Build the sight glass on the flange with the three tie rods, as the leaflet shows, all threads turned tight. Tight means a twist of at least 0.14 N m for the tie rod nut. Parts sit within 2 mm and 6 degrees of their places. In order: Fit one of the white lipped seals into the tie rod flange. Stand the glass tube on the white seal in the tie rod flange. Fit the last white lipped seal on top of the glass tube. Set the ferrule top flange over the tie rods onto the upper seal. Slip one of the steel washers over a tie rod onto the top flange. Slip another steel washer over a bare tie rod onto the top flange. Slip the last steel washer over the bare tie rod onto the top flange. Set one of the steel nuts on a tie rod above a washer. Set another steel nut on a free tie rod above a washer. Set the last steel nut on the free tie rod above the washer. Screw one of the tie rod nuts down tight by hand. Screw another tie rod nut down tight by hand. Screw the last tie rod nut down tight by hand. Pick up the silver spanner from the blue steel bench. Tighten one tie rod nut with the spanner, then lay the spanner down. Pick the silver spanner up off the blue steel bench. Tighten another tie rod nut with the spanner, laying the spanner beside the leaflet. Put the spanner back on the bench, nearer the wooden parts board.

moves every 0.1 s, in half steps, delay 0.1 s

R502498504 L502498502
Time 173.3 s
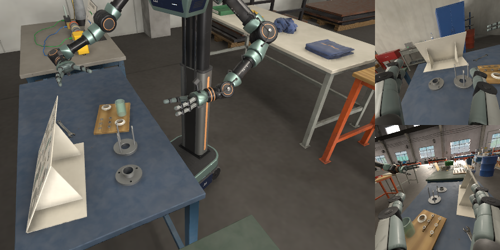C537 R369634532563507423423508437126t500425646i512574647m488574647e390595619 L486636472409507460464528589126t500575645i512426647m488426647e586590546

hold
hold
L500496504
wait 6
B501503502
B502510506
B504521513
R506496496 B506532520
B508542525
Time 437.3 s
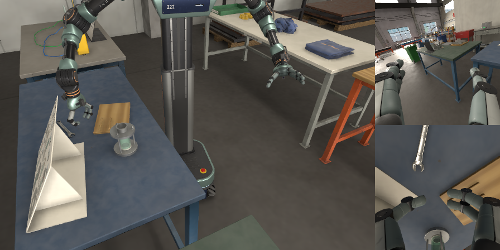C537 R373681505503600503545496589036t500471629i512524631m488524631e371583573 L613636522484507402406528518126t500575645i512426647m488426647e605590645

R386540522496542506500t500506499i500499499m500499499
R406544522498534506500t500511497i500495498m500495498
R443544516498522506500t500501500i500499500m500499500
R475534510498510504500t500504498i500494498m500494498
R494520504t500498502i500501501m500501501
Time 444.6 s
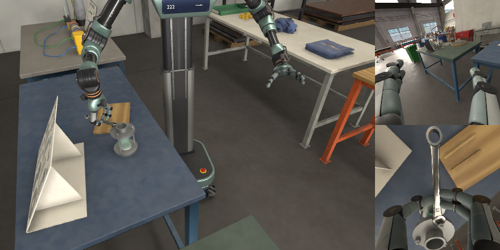C537 R407670491503599512538488592007t500487630i512511631m488511631e391602562 L613636522484507402406528518126t500575645i512426647m488426647e605590645

R508496501
R508498501
R508498501
R506498500
R506498502
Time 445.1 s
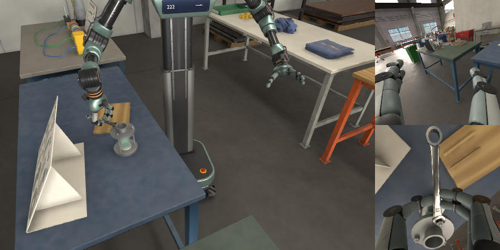C537 R409670491503599512538488592007t500487630i512511631m488511631e392603562 L613636522484507402406528518126t500575645i512426647m488426647e605590645

R504498502
hold
hold
hold
R502498506500508500500i500482488m500483488
R503498510500516500500
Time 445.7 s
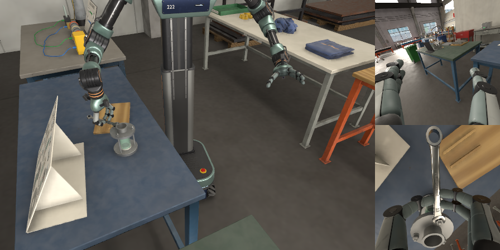C537 R409670491503599512538488592007t500487630i512511631m488511631e393604562 L613636522484507402406528518126t500575645i512426647m488426647e605590645

R503498512500520500500
R503498512500518500500
R501498508500512500500
R500498504498508500500
hold
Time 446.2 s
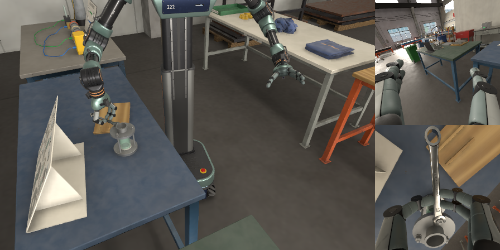C537 R411670493505599511551488585007t500487630i512511631m488511631e391603563 L613636522484507402406528518126t500575645i512426647m488426647e605590645

hold
hold
R500498504500508500500
R502498506500512500500
R502498506500512500500
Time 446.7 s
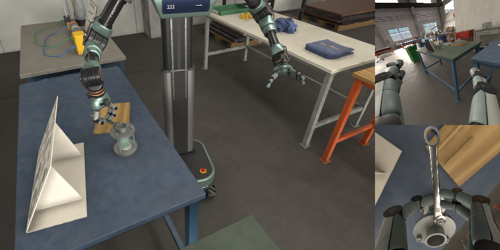C537 R411670493505599510553489584007t500487630i512511631m488511631e391603564 L613636522484507402406528518126t500575645i512426647m488426647e605590645

R500498506500510500500
hold
hold
hold
R496498500500496500500
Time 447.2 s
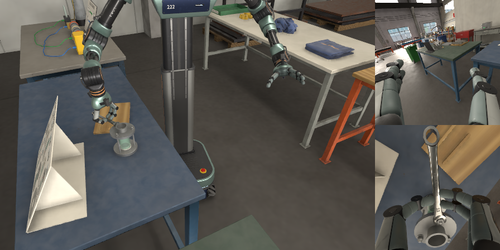C537 R411670494505599510558489581008t500487630i512511631m488511631e390603565 L613636522484507402406528518126t500575645i512426647m488426647e605590645

R494498496500488500500
R488498499
R482498503
R478498506500500500500
R479494507500502500500
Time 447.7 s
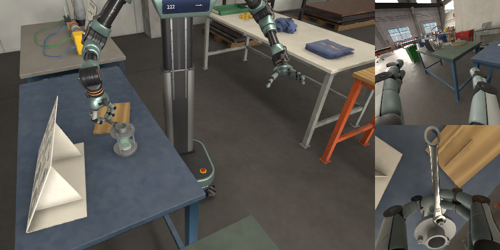C537 R409670493505599511553488584007t500487630i512511631m488511631e389602564 L613636522483507402406528518126t500575645i512426647m488426647e605590645

R487478509500508500500
R505466514500520500500
R549466521500546502500
R592472526500574502500
R618486526498594500500
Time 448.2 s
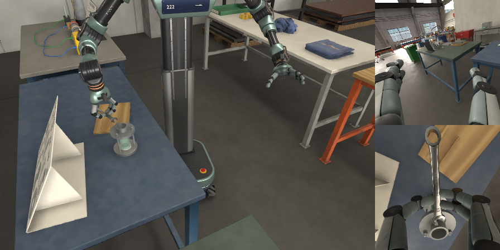C537 R413664497506599509572489568007t500487630i512511631m488511631e385598566 L613636522484507402406528518126t500575645i512426647m488426647e605590645

R619500524498600498500
R589518514500580498500
R556534502500550498500
R524532494500522498500
R507518490
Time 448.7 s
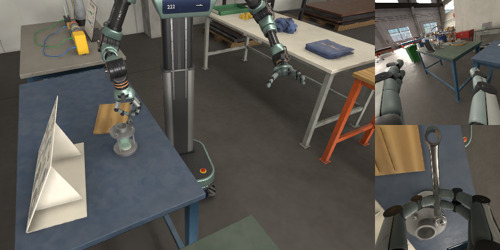C537 R436667500511599502599489511007t500487630i512511631m488511631e403612573 L613636522484507402406528518126t500575645i512426647m488426647e605590645

hold
R500500498
hold
R500498502
hold
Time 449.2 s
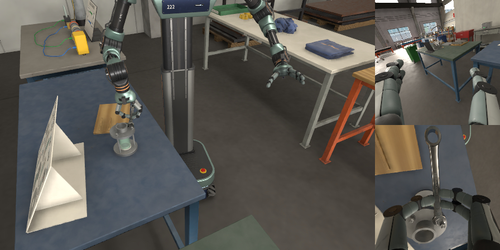C537 R437669498511599502599488508007t500487630i512511631m488511631e406613573 L613636522484507402406528518126t500575645i512426647m488426647e605590645

hold
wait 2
R498500500500496500500
R498502498500494500500t500518488i500482487
R500500496
R500500496500498500500
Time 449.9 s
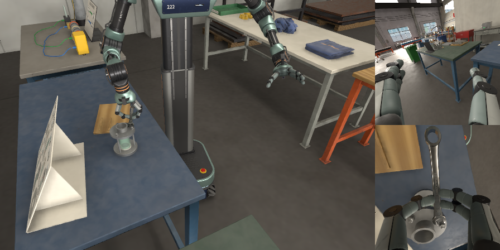C537 R437670498511599503599488510007t500487630i512511631m488511631e406613572 L613636522484507402406528518126t500575645i512426647m488426647e605590645

R500498496
R500498498
R500498500
hold
hold
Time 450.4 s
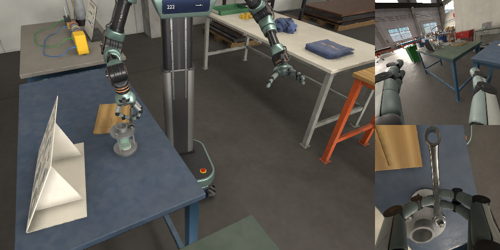C537 R437670497511599503599489511007t500487630i512511631m488511631e407614571 L613636522484507402406528518126t500575645i512426647m488426647e605590645

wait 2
R500498500
hold
R502496496
R502496494
R502498494
R502500494
R502498494
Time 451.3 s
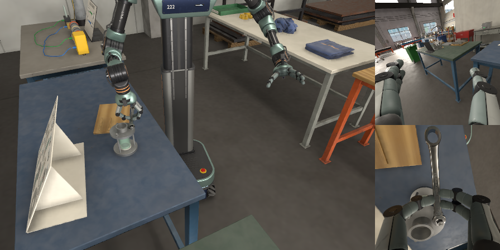C537 R438670496511599503599488511007t500487630i512511631m488511631e408614570 L613636522484507402406528518126t500575645i512426647m488426647e605590645

R500498496
hold
hold
hold
R504498502500508502500
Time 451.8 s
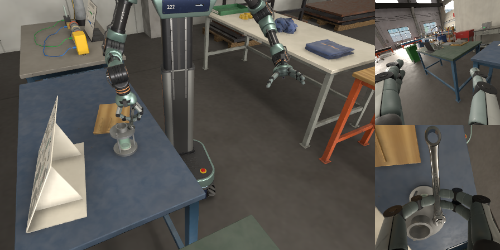C537 R439670494511599503599488511007t500487630i512511631m488511631e409614569 L613636522484507402406528518126t500575645i512426647m488426647e605590645

R508498503500516502500
R510498503500518500500
R508498503500518500500
R506498502500512500500
R504498502500508500500
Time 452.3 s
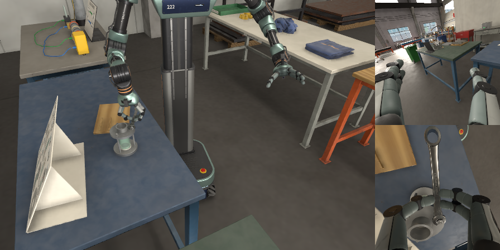C537 R441670494511599501599489498007t500486630i512511631m488511631e412615570 L613636522484507402406528518126t500575645i512426647m488426647e605590645

hold
hold
hold
R504498502498508498500
R508498501498516498500
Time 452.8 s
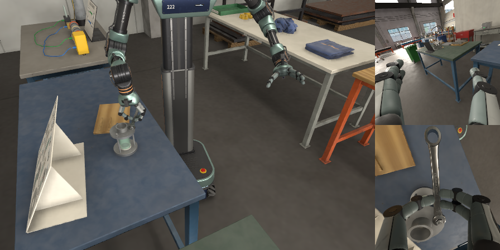C537 R441670494511599501599489495007t500486630i512511631m488511631e412615570 L613636522484507402406528518126t500575645i512426647m488426647e605590645

R510498501500518500500
R510496501500518500500
R506496500500512500500
R502498500500506500500
hold
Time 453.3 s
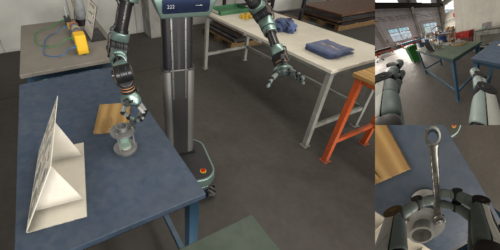C537 R443670494511599499598489481007t500486630i512511631m488511631e414616571 L613636522484507402406528518126t500575645i512426647m488426647e605590645

R500498502
hold
hold
R504498500500508500500
R508498501500516500500
R510498499500520500500
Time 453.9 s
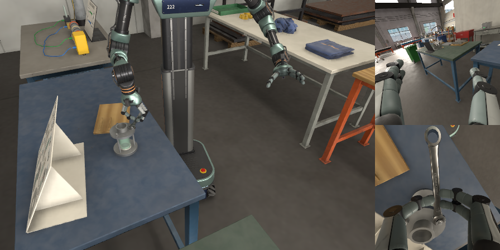C537 R444670494511599499597489477007t500486630i512511631m488511631e415616571 L613636522484507402406528518126t500575645i512426647m488426647e605590645

R510498499500518500500
R506498500500512500500
R504498500498508500500
hold
hold
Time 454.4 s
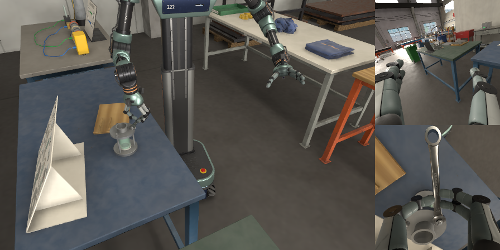C537 R446670493510599497593489465007t500486630i512511631m488511631e417617571 L613636522484507402406528518126t500575645i512426647m488426647e605590645

hold
R502496500500508500500
R506496498500516500500
R508498497500518500500t500518489m500482487
R508498497500518500500
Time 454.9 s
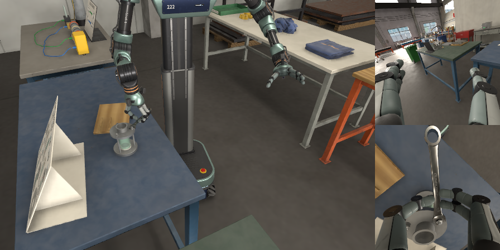C537 R447670493510599497591489460007t500486630i512511631m488511631e418617571 L613636522484507402406528518126t500575645i512426647m488426647e605590645

R506498498500512500500
R502498500500506500500
hold
hold
hold
R504498498498508498500
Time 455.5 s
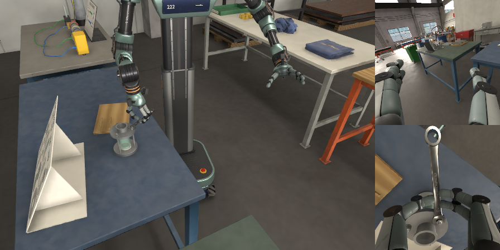C537 R448670493510599496587490452007t500486630i512511631m488511631e420618571 L613636522484507402406528518126t500575645i512426647m488426647e605590645

R508498497498516498500
R508498497500520500500
R508498497500520500500
R506498496500514500500
hold
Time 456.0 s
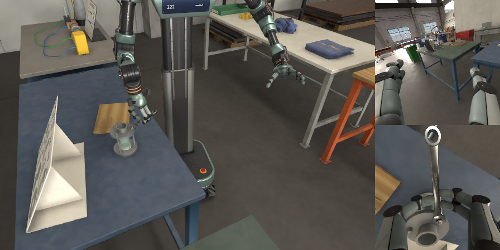C537 R450670491509599494580489441007t500486630i512511631m488511631e422618571 L613636522484507402406528518126t500575645i512426647m488426647e605590645

R500496502500502500500
hold
R500498502
hold
hold
R502498500500508500500
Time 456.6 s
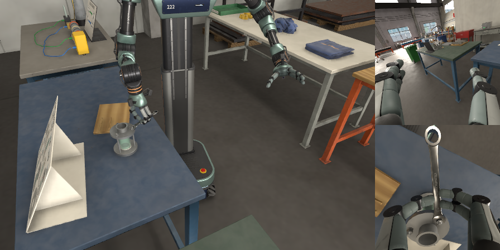C537 R450670491509599494578489439007t500486630i512511631m488511631e423618571 L613636522484507402406528518126t500575645i512426647m488426647e605590645

R506498496500516500500
R508498495498520500500
R506498496498520498500
R504498498500514498500
R502498500
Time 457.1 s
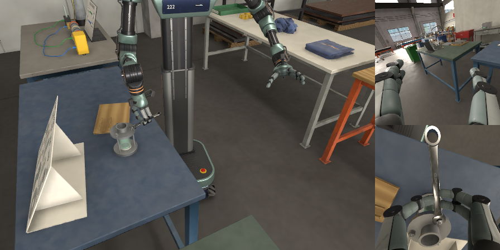C537 R452670490509599493569489428007t500486630i512510631m488511631e425619570 L613636522484507402406528518126t500575645i512426647m488426647e605590645

R500498500500502500500
hold
R500498502
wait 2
R502498498500510500500
R506498496500518500500
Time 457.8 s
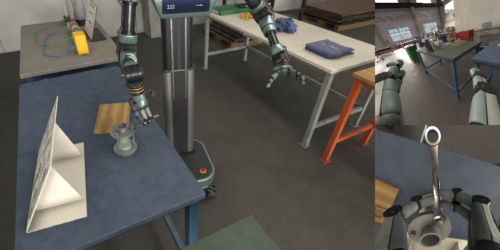C537 R452670489508599493567489427007t500486630i512510631m488511631e426619570 L613636522484507402406528518126t500575645i512426647m488426647e605590645

R506498494498520500500
R506498494498518500500
R504496496500514500500
hold
R500498500
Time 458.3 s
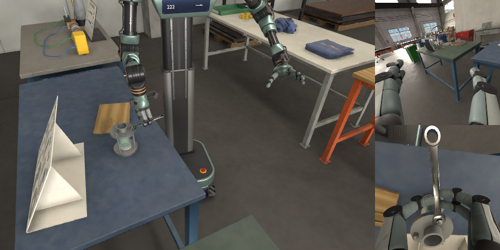C537 R454670488507599492556489418007t500486630i512510631m488511631e429619569 L613636522484507402406528518126t500575645i512426647m488426647e605590645

hold
R500498502498502500500
hold
hold
R500498500500506500500
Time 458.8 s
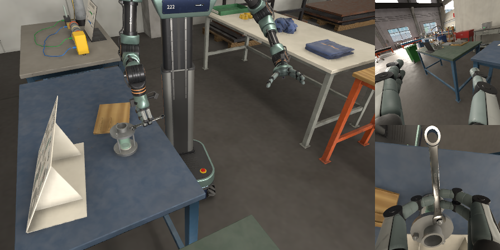C537 R454670488507599491556489418007t500486630i512510631m488511631e429619569 L613636522484507402406528518126t500575645i512426647m488426647e605590645

R502498498500510500500
R502498498500512500500
R502498498500510498500
R502498498500508498500
hold
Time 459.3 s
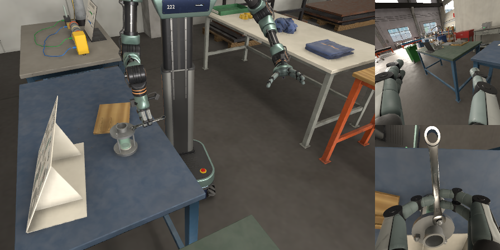C537 R454670487507599491550489414007t500486630i512510631m488511631e430619568 L613636522484507402406528518126t500575645i512426647m488426647e605590645

hold
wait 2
R500498500500506500500
R502498498500510500500
R502498496498512500500
R502498496498512500500
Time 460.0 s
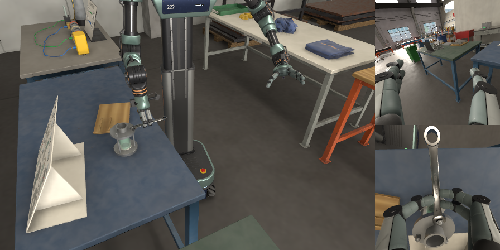C537 R455670486506599491546489412007t500486630i512510631m488511631e431619568 L613636522484507402406528518126t500575645i512426647m488426647e605590645

R500498498500508500500
R500498500500506500500
hold
hold
hold
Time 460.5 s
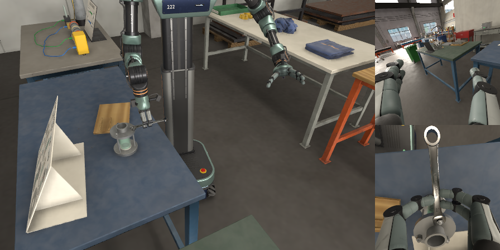C537 R455670485505599490540489409007t500486630i512510631m488511631e432619567 L613636522484507402406528518126t500575645i512426647m488426647e605590645

R500498498500508500500
R502498496500516500500
R502498494500518498500
R502498494500516498500
R502498498498512500500
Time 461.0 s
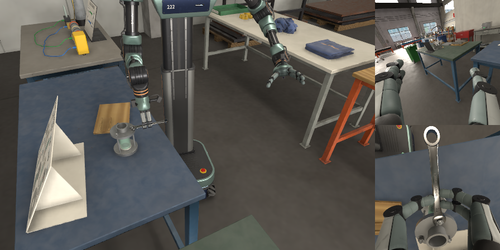C537 R456670484505599490532489406007t500486630i512510631m488511631e433619566 L613636522484507402406528518126t500575645i512426647m488426647e605590645

R500498500
hold
hold
R500498498500510500500
R502498494500518500500
R503498492500520500500
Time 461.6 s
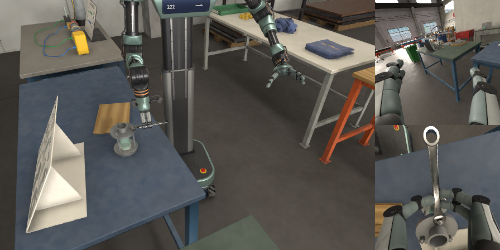C537 R456670483504599490527489404008t500486630i512510631m488511631e434619566 L613636522484507402406528518126t500575645i512426647m488426647e605590645

R502498494500518498500
R500498498500512498500
hold
R500498504498504500500
hold
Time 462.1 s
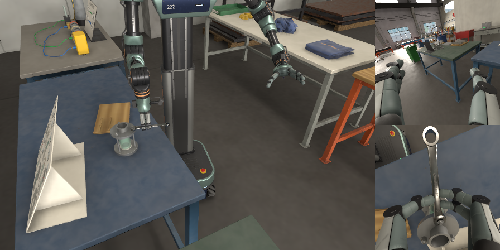C537 R456670481503599490516489402008t500486630i512510631m488511632e435619564 L613636522484507402406528518126t500575645i512426647m488426647e605590645

hold
R498498506500494500500
R497498510500488500500
R497498510500492500500
R498498506
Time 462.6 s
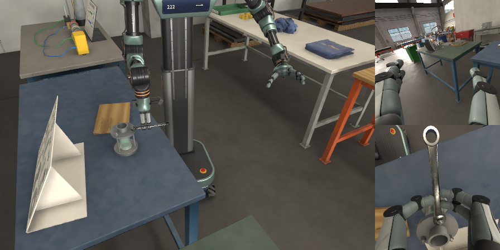C537 R456670482503599489521489403008t500486630i512510631m488511632e435619565 L613636522484507402406528518126t500575645i512426647m488426647e605590645

hold
hold
R503498508
R511498513
R517498515i500482486m500481486
R515494513
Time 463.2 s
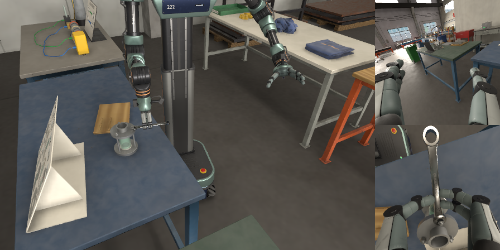C537 R457670483503599489522489403008t500486630i512510631m488511632e436619566 L613636522484507402406528518126t500575645i512426647m488426647e605590645

R516480507500506500500
R511464491500516500500
R485462451500542500500t500521485i500492497m500484490
R458468413500568500500t500520482i500498504m500491501
R437486393500582500500t500515487i500498505m500495503
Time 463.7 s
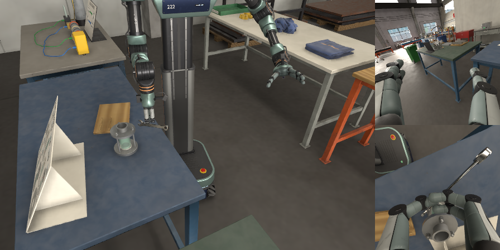C537 R460664481502599489507489401000t500494628i512495619m488498620e439619563 L613636522483507402406528518126t500575645i512426647m488426647e605590645

R431502399500580500500t500516487i500497504m500494502
R456506443498550500500t500517486i500496503m500493501
R483500485498518500500t500513489i500500504m500497502
R500498506t500507494i500505507m500502505
Rt500504496i500507508m500505506
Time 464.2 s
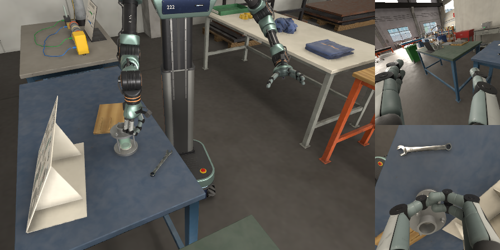C537 R448664461496599490457489411000t500494631i512494621m488496623e434612545 L613636521484508402406528518126t500575645i512426647m488426647e605590645

hold
Rt500503497i500508508m500506506
Rt500502497i500509508m500506506
hold
Rm500506506
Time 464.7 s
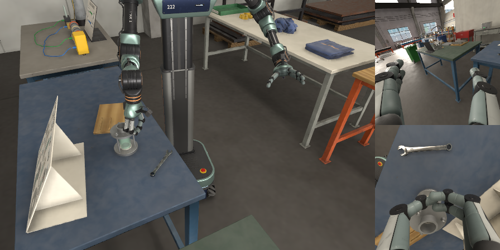C537 R448663461496599490457489411000t500493632i512495623m488498625e434612545 L613636522484507402406528518126t500575645i512426647m488426647e605590645

hold
hold
hold
hold
hold
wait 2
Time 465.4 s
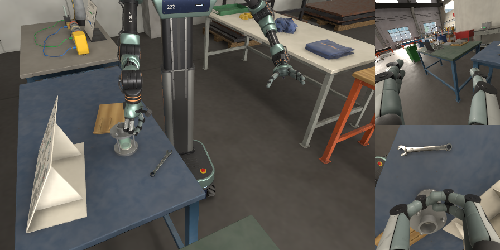C537 R448663461496599490457489411000t500493632i512496623m488498625e434612545 L613636522484507402406528518126t500575645i512426647m488426647e605590645

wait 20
R498506502e500508498 L498506502e500508500
R498522502e500522498 L498520502e500524500
R498536502e500536498 L498536502e498538500
R498542502e500542498 L498542502e498544498
R498540502e500544498 L498540502e500544500
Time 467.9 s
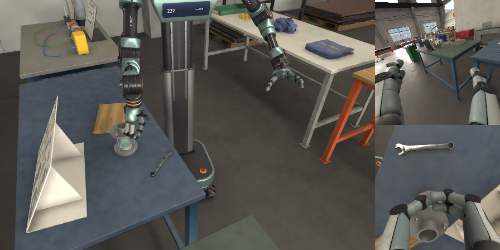C537 R448669461496599490457489411000t500493632i512496623m488498625e434617545 L613642522484507402406528518126t500575645i512426647m488426647e605595645

R498528502e500534498 L498526502e504530500
R498512502 L498512502
hold
hold
hold
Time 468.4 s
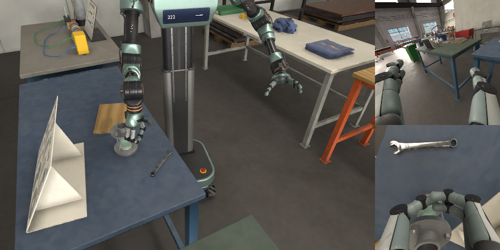C537 R448674461496599490457489411000t500493632i512496623m488498625e434624545 L613648522483507402406528518126t500575645i512426647m488426647e605601645

hold
hold
R512510495500528496500t500501497m500507506
R527522490501558492500t500498497i500513508m500511506
R539528487503578490500t500490499i500516507m500516506
R545530485503588490500t500486499i500521507m500521506
